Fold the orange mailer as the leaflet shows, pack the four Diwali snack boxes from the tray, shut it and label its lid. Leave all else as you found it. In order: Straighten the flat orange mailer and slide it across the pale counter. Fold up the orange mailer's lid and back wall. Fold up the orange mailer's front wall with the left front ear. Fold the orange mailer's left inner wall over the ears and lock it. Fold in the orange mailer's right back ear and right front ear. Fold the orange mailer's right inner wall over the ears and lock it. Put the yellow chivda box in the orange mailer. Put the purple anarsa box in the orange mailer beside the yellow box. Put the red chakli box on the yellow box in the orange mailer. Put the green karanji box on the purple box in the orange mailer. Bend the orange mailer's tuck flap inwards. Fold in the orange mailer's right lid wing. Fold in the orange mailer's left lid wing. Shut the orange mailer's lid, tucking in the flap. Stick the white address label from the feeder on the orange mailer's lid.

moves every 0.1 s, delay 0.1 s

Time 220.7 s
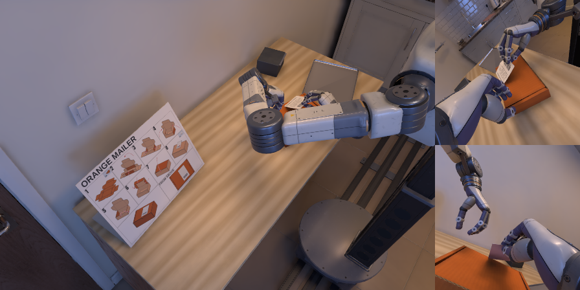C552 R587740490433552553470416545000t515542623i521552626m505557624r488556621l473552609e708730470 L554741484505600495419502442022t515472624i521435626m504434625r487433621l472432609e530670397

R510522495506500504500 L539503527e503503527
R508521496506500504500 L540505527500499500500e504504529
R506516497505500503500 L537507524
R504511498503500502500 L534509519
R502505498 L529510515
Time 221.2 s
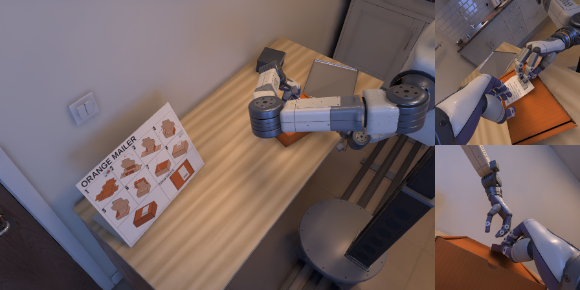C552 R591749489430543557475410537000t515542623i521552626m505557624r488556621l473552609e709731475 L573743497505600495419501441022t515472624i521435626m504434625r487433621l472432609e532671410

R501502499 L525511512
Rt504510496m500495497r500499500 L517509509
L511507505
L505503503
hold
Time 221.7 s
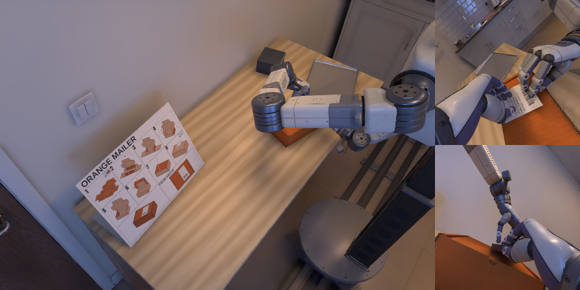C552 R592750488430542557476410536000t515542623i521552626m504556623r488555621l473552609e708731476 L583748501505600495419501441022t515472624i521435626m504434625r487433621l472432609e535675418

L500500500
hold
hold
L500502500
L500504500
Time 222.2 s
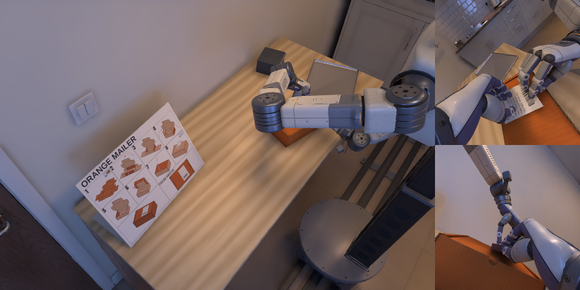C552 R592750488430542557476410536000t516542623i521552626m504556623r488555621l473552609e708731476 L583748501505600495419502441022t515472624i521435626m504434625r487433621l472432609e535675418

L500509500
L500512500
L500514499e502504501
L500513499
Rt503511496i499488495m500498499r500499500 L500511500
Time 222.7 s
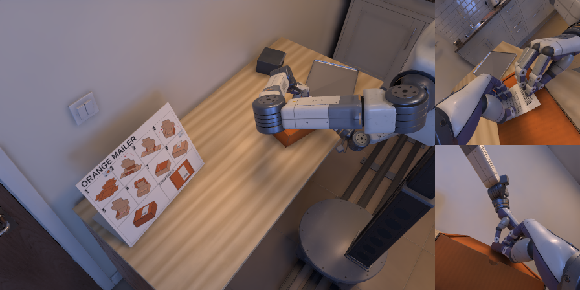C552 R592750488430542557476410536000t516541623i521552626m505553622r488555621l473552609e708731476 L583753501505600495419502441022t515472624i521435626m504434625r487433621l472432609e536678419

Rt502509497i499491496m499500500 L500510500i500499500
R499498500498500499500t500503499i499497499m500501500 Lt498500500
R499496501496499497500t500500499i499502500r500502500l500501500
R499496501495499496500t500498499i500504500m501504500r500504500l500504500 Lm499498501
R499496502495500496500t501497499i500506500m500506500r500507500l499506500 Lt497499500
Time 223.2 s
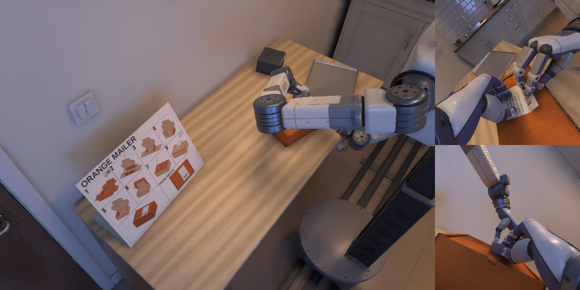C552 R591750489431546556473412539001t516537624i521552625m504554622r488555621l473552609e709731475 L583753502505600496419501441023t517473624i521434626m504436624r487433621l472432609e536678419

R499496502494500496500t500493500i500513500m500509502r500508500l500512500
R499496503494500496500t500492500i500510500m499506503r500507500 Lm500497502
R499497503493500496500t499493500m500504503l500509500 Lt497498500
R499499503492500495500t499495500m500502502
R499500503489500492500e504497488
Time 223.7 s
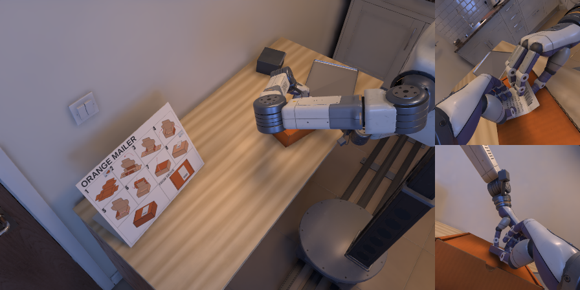C552 R591749489434556550467419548022t516527624i521564625m504563625r488565621l472566609e711730472 L583753501505600496419501441023t516473624i521434626m504435625r487433621l472432609e536678419

R498499504486500490500m500501500e502498490 Lt496498500m500496502
R498499504484500489500t498500500e499500495
R499499503485500489500t498501500e497502501
R500498500487500491500t498502500e496502507
R503498496490500493500t498502500e497502512 Lt495498500
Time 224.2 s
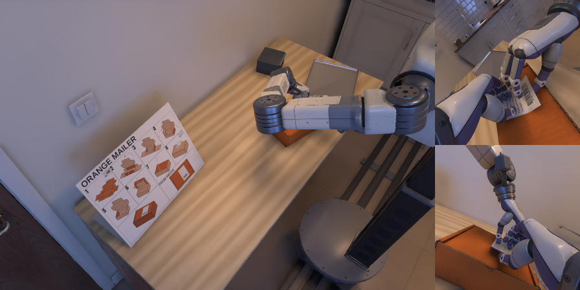C552 R591749490446577534455439566023t516526624i521565625m504564625r488565621l472567609e711729468 L583753501505600496419501441023t516472625i521434626m504435625r487433621l472432609e536678419

R508497490494500495500t499502500e501501512
R511496486e506499505
R516495483500499500500t501501500
R521496484502499502500 L500508499m500496503
R529498499504498504500e535487506 L500503499t495499499
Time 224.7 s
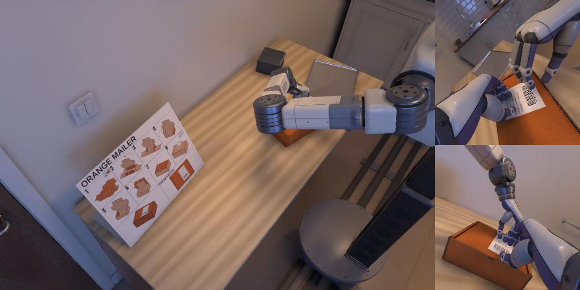C552 R597747483449581529452446569021t514528624i521565625m504564625r488565621l472567609e713729472 L583753501505600496419501441023t516472625i521434626m504434625r487433621l472432609e536678419

R536501517505496506500e543482524 L501497498
R540504531505495507500 L504493493
R540504535505494507500 L508491488m501497501
R534503530504495506500 L511492484t502501500m500502498
R524503522503497504500 L511495484t504501501m500503498
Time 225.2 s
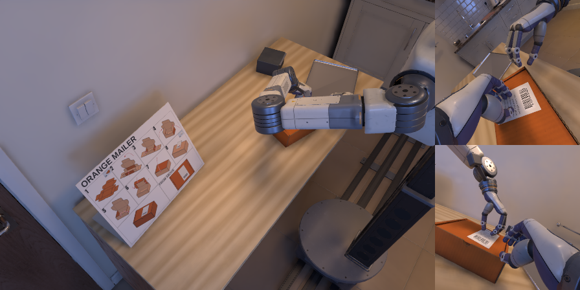C552 R615748493439573531453435560021t515528624i521565625m504564625r488565621l472567609e733719485 L586750498505600495419501441024t511471624i521434626m504431628r487433621l472432609e535676417

R512502511 L507498490m500503498
R504501504 Lt502501500
R500500501500500500500
hold
hold
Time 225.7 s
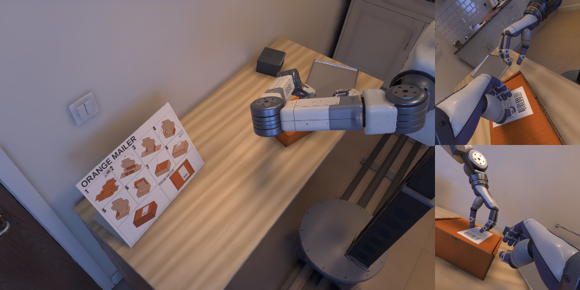C552 R619748498436571531454433558021t515528624i521565625m504564625r488565621l472567609e739714493 L588750495505600495419502441023t515472624i521434626m504434625r487433621l472432609e534675414

hold
R503500505t500494500i500506500m500507501r500506500l500506500 L500506500
R507499511t500482500i500518500m500516501r500516501l499518501 L500512499
R514497522t500475500i500525500m500522501r500523501l500524499 L500515499
R519495530m500518500 L500512500
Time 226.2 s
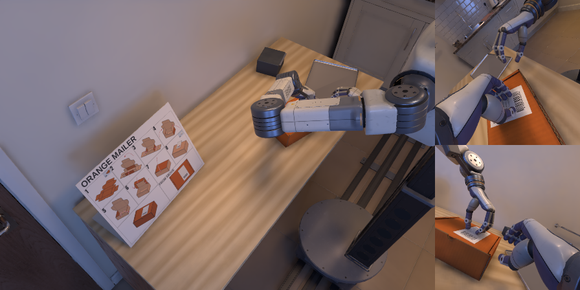C552 R621747500436570531454433558042t515518625i521576626m504575626r488575622l471579610e740712495 L588753494505600495419502441023t515472624i521434626m504434625r487433621l472432609e534677414

R522495534m500512499r500512499 L500507501
R521495533
R516497527l500501500 L499499499t500499500e499496501
R510497519 L500493498m499498501e497492499
R505498509 L506491490e496492494
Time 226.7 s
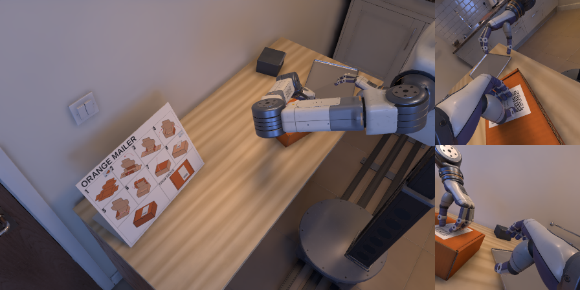C552 R631745515436570530454433558073t515503624i521590625m504590625r488591621l472593608e748700509 L588753494505600495419501441023t515473624i521434626m504435625r487433621l472432609e535677415

R502499502 L513493482e495494489
L513500481m500501500e497498490
L509507487
L503511495
L501512499
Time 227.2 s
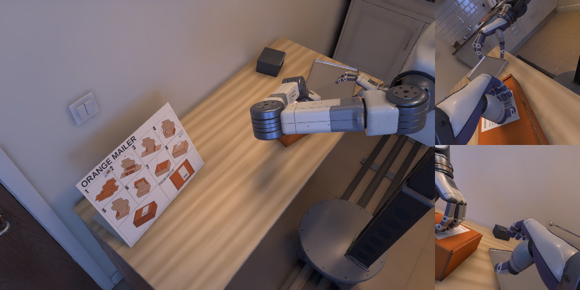C552 R632745516436570531454433558073t515502624i521591625m504591625r488592621l472593608e748698511 L592753488505600496419502441023t515472624i521434626m504435625r487433621l472432609e533675411

L500508501
Lm500498501
hold
Lm500497501
hold
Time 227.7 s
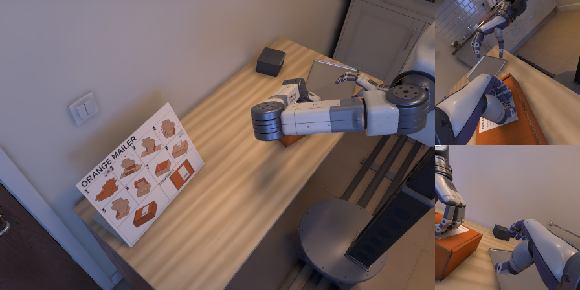C552 R632745516436570531454433558073t515502624i521591625m504591625r488592621l472593608e748698511 L593754488505600496419502441023t515473624i521434626m504436624r487433621l472432609e533676411

Lt500499501m500497502
Lm500497502
L500504499t500514501i500488500m500482502r500488500l500488500
L500500499t500530500i500476500m500471501r501479501l499479500
L498492499t500535498i500477500m500469500l500481499
L494482498t500529496m500473497r500486500l501489499
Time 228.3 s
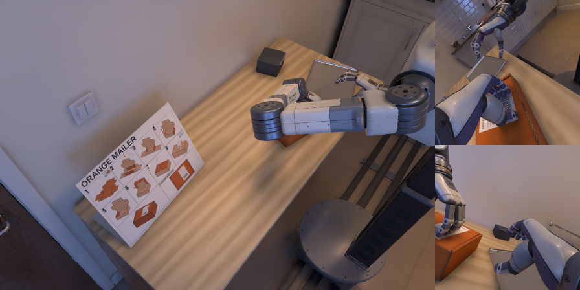C552 R632745517436570531454433558073t515502624i521591625m504591625r488592621l472593608e748698511 L593753488505600496419501441057t515490626i521418626m504417626r488418622l471415610e533676411

L486474494t500505498m500491498l501495498
L475472488t500494501m500503500
L464474484t500490502m500509502e492481471
L457476481e494483467
L455477480e496484467
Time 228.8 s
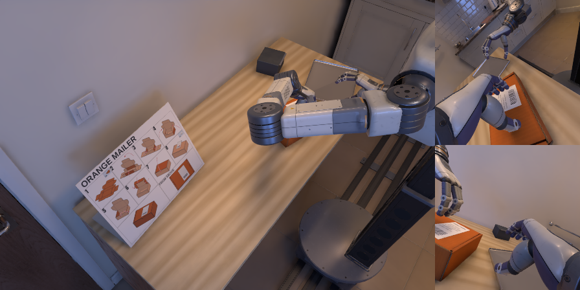C552 R632745517436570531454433558073t515502624i521591625m504591625r488592621l472593608e748698511 L581741483505600496419502441076t515499624i521409626m504407625r487409622l472407608e530670402

L456479481e498487469
L463482484l500501500e499489476
L474487488
L485493494l501501501
L494497498l501501501
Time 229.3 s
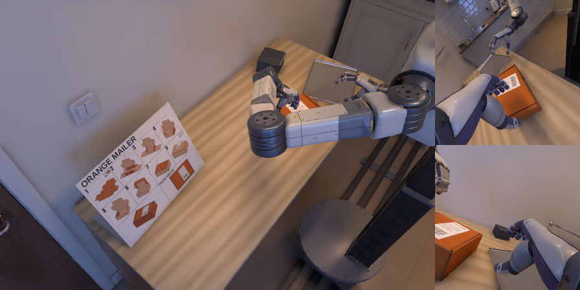C552 R632745517436570531454433558073t515502624i521591625m504591625r488592621l472593608e748698511 L563732475505600496419502441073t515497625i521409626m504409626r487409622l472408608e529663388

hold
Ll500499500
hold
hold
hold
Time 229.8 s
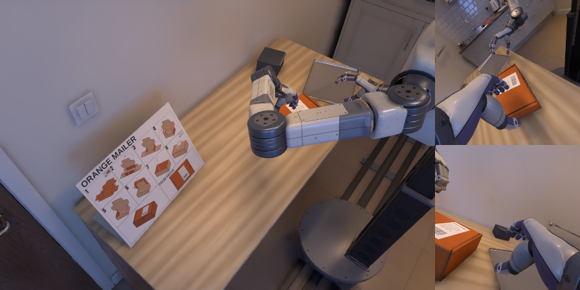C552 R632745517436570531454433558073t515502624i521591625m504591625r488592621l472593608e748698511 L562732475505600495419502441073t515497625i521409626m504409626r487409622l473408608e529663387

hold
hold
hold
hold
hold
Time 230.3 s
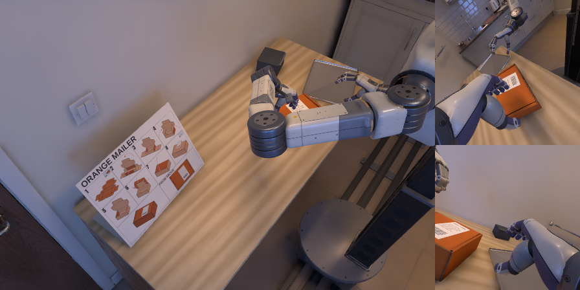C552 R632745517436571531454433558073t515502624i521591625m504591625r488592621l472593608e748698511 L562732475505600495419502441073t515497625i521409626m504409626r487409622l473408608e529663387

done
